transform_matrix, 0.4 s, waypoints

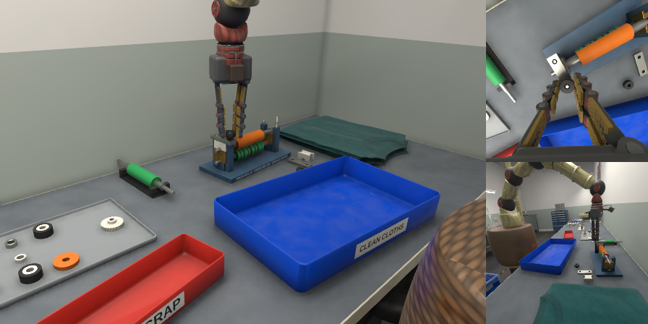R 760 -72 132, 0 0 -100, -29 -96 0, 26. Base. Camera 28 470 434, 72 -58 -39, -62 -79 2
matrix: 0.958 -0.288 0.001 0.760 -0.288 -0.958 -0.001 -0.072 0.001 0.001 -1.000 0.132; gripper: 0.026
base: 0.000 0.000 0.000

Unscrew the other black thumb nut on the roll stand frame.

matrix: 0.921 -0.389 0.000 0.759 -0.389 -0.921 -0.002 -0.071 0.001 0.001 -1.000 0.133; gripper: 0.037
